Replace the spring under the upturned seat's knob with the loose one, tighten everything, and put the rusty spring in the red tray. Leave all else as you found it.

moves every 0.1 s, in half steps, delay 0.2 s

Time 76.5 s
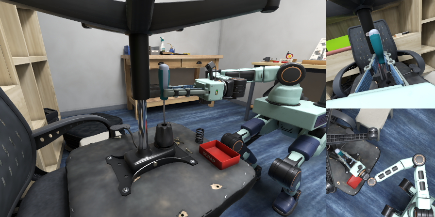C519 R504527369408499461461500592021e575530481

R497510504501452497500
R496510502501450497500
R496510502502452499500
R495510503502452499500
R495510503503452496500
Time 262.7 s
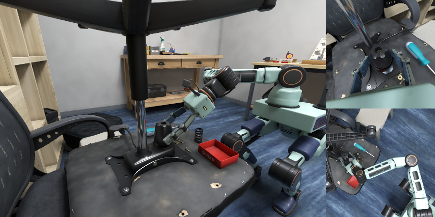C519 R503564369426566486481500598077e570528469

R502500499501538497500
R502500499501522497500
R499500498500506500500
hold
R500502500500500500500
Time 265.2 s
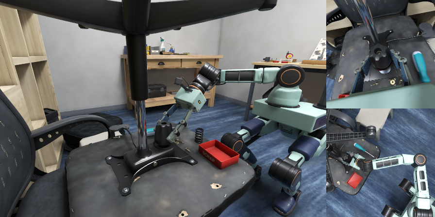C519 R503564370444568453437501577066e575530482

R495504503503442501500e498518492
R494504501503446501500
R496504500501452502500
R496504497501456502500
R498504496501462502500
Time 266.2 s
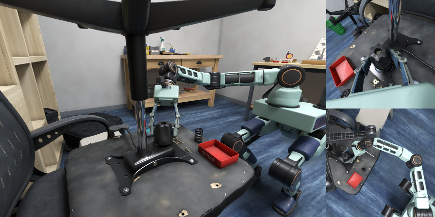C519 R501564371493568427400500510069e573535476

R500502500500502500500
R502502499500516500500
R503502501498532501500e518506538
R503500501496542502500
R503502501496548502500
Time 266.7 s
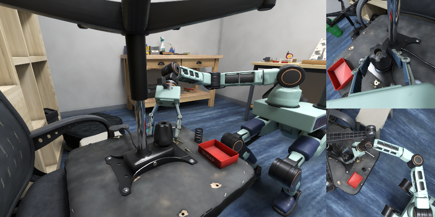C519 R501564370486568428402500518077e574535478

R504502500496554502500e517478536
R506502499496558500500
R505500497496560500500e496482497
R504498498498564501500
R501500497498566501500e473498449
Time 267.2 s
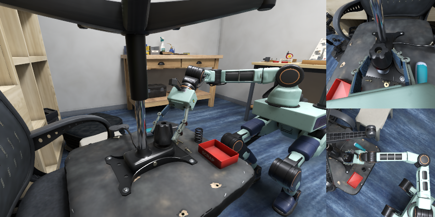C519 R503565370452566442422500563077e579531488

R498496496498566501500
R498498496499564498500
R499496498501562497500e465488403
R501500497502558495500
R500500496502554495500
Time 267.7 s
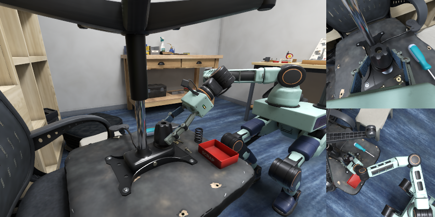C519 R503564369428565478471500596077e572528474

R499498498501548497500
R501500497501538497500
R502500499501522497500
hold
hold
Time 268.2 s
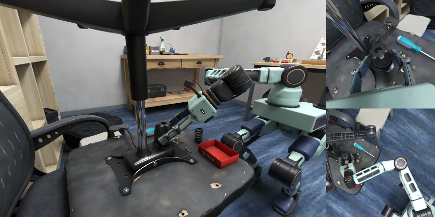C519 R503564369428568510514500599077e566526450

hold
R498502501
R497500504500500500460
R497500504500500500460
R498500501500500500460
R499500498500500500460
R500500500500500500490
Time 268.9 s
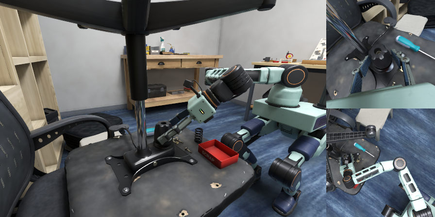C519 R503564369428568512516500599071e566525448

R500500500500500500490
R500500500500496500490
R500500500500484500500
R501502502500470500500e507512555
R499502503500456500500
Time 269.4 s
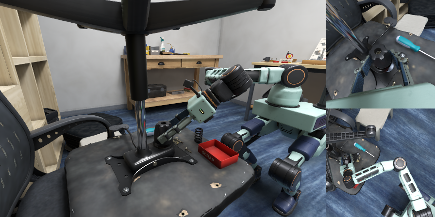C519 R503564369428568511515500599066e566525449

R499502503500452500500
R499502503502446499500
R499502503502442499500e528512587
R499504503502440499500
R499504503502440499500e529512564
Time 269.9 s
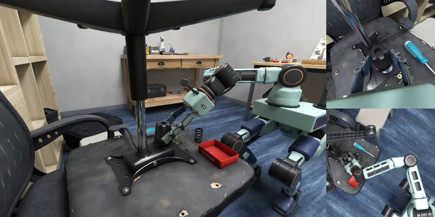C519 R503564370429568481474500597066e570527469

R498506501502436499500
R496506502503438501500e517504532
R495506503503442501500e509516513
R495504503503442501500
R494504501503446501500e490520476
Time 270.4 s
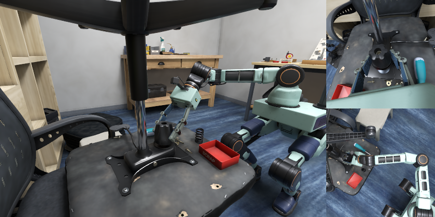C519 R503564370453568444424501565066e578530486

R496504500503452501500
R496504497503456501500
R498504496501462502500
R500504496501478502500
R500504496501494502511
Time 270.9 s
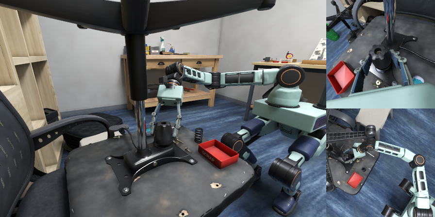C519 R501564371486568428402501520066e575535480

hold
hold
hold
R502500499500502500500
R500500500500516500500
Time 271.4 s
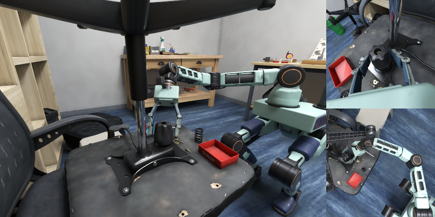C519 R501564370492568427401500510077e573535476

R501502502498532501500
R504502503496544502500e523500549
R504502500494550501500
R504500498494554501500e515478533
R504500500496556502500e508476519
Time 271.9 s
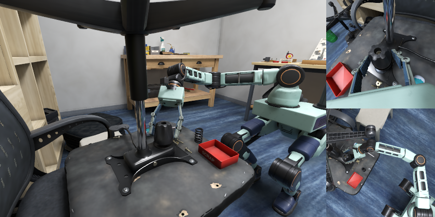C519 R502564371477567430405499531077e577535483

R506500499498560501500
R503500496498564501500e483494473
R502498495498566501500
R499498498499566498500
R499498498499564498500e463492413
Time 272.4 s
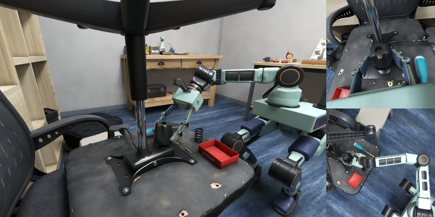C519 R503565370442565451435499576077e577530485

R498498496501562497500
R498500496502558495500
R499498498502554495500
R500500500500548496500e485496411
R501500497501538497500
